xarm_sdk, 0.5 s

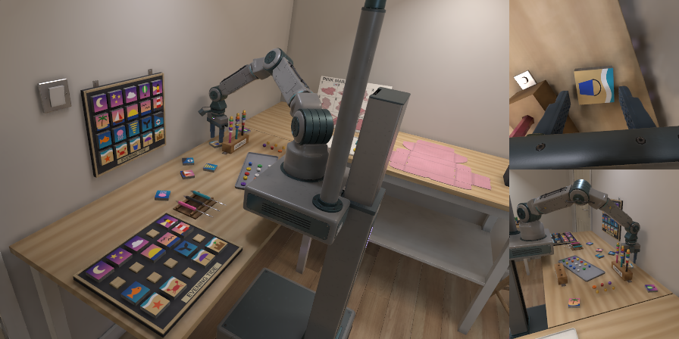R 619 -280 842, 0 0 -100, 95 -32 0, 58. Base. Camera -259 1006 1536, 40 -78 -48, -86 -50 9
arm.set_servo_cartesian([619.0, -279.9, 842.0, 179.9, 0.2, 71.5])
arm.set_gripper_position(451)
base.move(0.0, 0.0, 0.0)

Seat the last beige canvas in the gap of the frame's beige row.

arm.set_servo_cartesian([620.7, -278.0, 830.5, 179.8, 0.2, 71.5])
